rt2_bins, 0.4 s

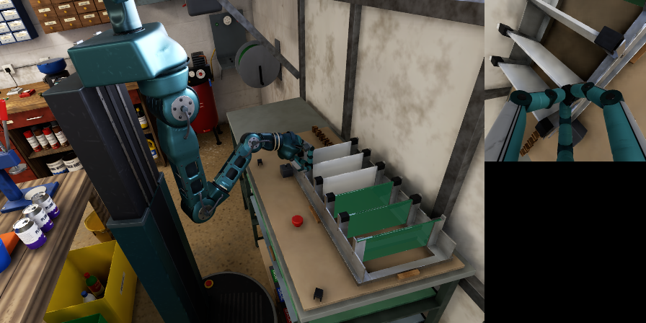R 439 187 140, 59 15 -79, -77 -19 -61, 13, tips 0 -9 148, 16 9 152, -15 9 152. Base. Camera 307 -666 766, -10 82 -57, 99 3 -14

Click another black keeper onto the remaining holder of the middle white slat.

0 126 127 118 128 128 128 255 128 128 128 128 128 128 128 128 128 128 128 128
